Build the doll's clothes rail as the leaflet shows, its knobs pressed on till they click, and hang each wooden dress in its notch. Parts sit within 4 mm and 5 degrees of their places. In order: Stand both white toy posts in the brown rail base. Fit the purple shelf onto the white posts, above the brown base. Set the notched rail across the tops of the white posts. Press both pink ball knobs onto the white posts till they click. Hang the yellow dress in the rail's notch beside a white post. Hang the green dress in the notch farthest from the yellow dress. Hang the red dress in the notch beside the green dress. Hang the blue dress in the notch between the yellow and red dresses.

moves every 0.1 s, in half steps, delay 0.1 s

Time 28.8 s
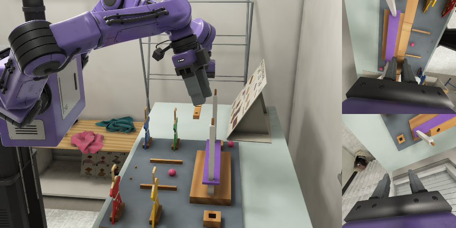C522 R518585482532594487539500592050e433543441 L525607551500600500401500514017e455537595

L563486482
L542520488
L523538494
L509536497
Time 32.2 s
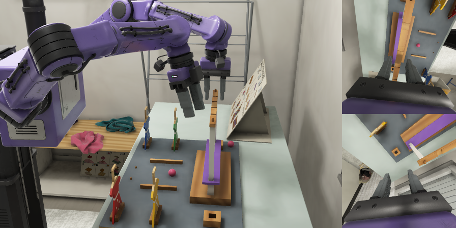C522 R513604502524597489556496583047e442546447 L533605550501600500401501517038e460543592

R466604625515532510500 L509448600503538495500e485464572
R465606626515532510500 L514470625504544493500e485466589
R466606625514532512500 L520496642504550493500e488474596
R466606625512532511497 L526518646506552495503e494486595
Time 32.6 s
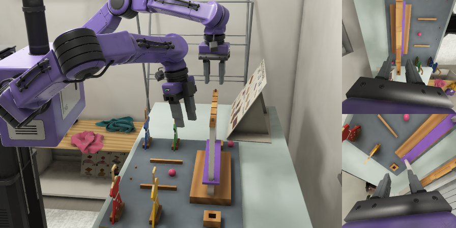C522 R508617518518598492568494573047e450549454 L535599564504600501406503534038e459539600

R467608620512532511500 L533542641506552495500e503502592
R468612618512532511500 L539560635507552493500
R470618612511532512500 L543578621509552494500
R471622606509532511500 L547592612509552494500
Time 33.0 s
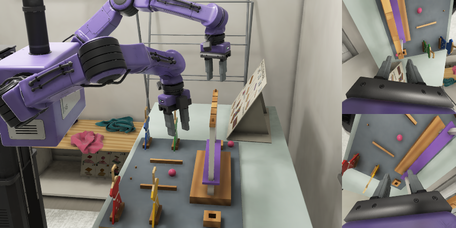C522 R503635538510599495581495559044e462558468 L540605588508600503421505561041e459540617

R474630596509532511500 L547608598509552494500
R477636584509532511500 L549618584509552494503
R482634563508530510500 L545628569509552494500e536562539
R488626543506526509500 L545636555512552493500e537570530
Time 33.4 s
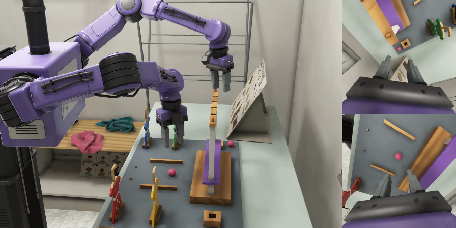C522 R499655552503600498590498544044e469571480 L548622602512599505440503580044e464548624

R491606523505518506500 L540642541511548495500
R498584511 L536648532509542494500
R499554504502504501500 L533650522505530496500
R500530500 L529652515
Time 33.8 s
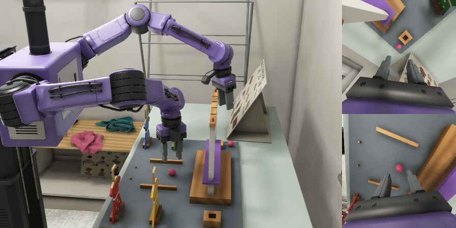C522 R498669554500600500593500537044e471580483 L553643608515599506460500592044e470560627

L525642510
L522628507501502498500
L517604504
L513580502
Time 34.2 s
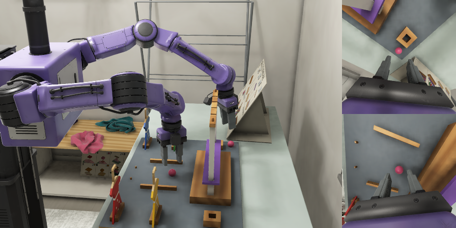C522 R498670554500600500593500537044e471581484 L557663610515599506463500593044e475573624

L508550498
L504528501e502516501
Le499504504
hold
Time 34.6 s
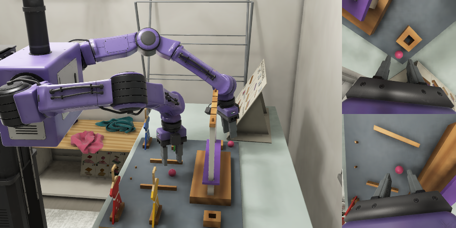C522 R498670554500600500593500537044e471581484 L558670610516599506463500593044e477578623

hold
hold
R501518498 L503516499
R501534498 L506532502
R501554498 L509552501
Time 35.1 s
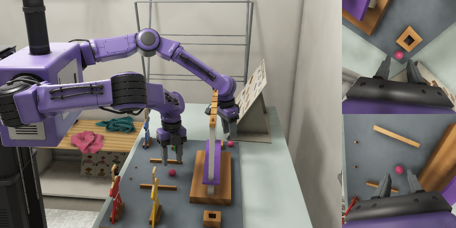C522 R498672554500600500593500537044e471582484 L558671610516599506463500593044e477579623

R503562499 L511562502
R503562499 L511560502
R500552500 L508552503
R500536500 L505534503
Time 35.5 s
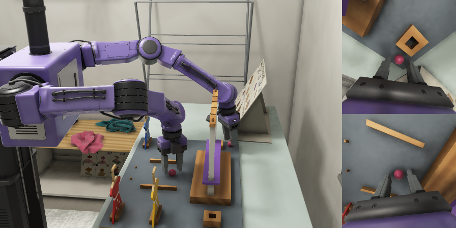C522 R498679554500600500593501537044e471586485 L560679610516599506463500593044e478586621

L502520501
hold
L501504498
hold
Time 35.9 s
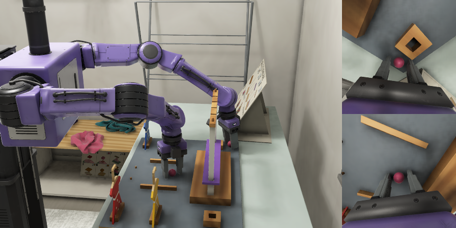C522 R498683554500600500593500537044e471588486 L560682610516599506463500593044e478590619

R500502500500500500460 L501502498500500500460
R500502500500500500460 L500502500500500500460
R500502500500500500467 L500502500500500500464
hold
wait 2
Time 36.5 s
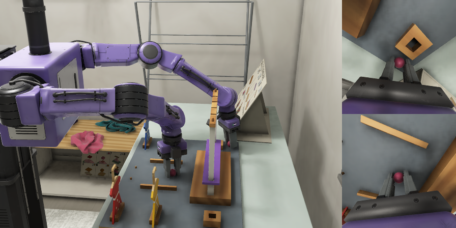C522 R498683554500600500593500537027e471588486 L560682610516599506463500593027e478590619

R500492500 L500490500
R500472500 L500470500
R498444496500504500500 L497438501
R495416489500510500500 L489404502e487412533
R492394476500516500500 L476380503500496500500
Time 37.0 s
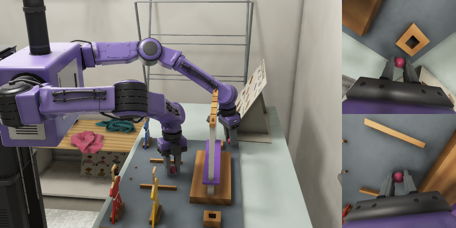C522 R498678554500600500593500537027e471586485 L560677610516598506463500593027e478587620

R491380460500520500500 L461366505500490500500
R491372446500522500500 L444362503499480502500
R493370435500522500500 L434366501498466503500
R498370428499522502500 L427368497498456503500
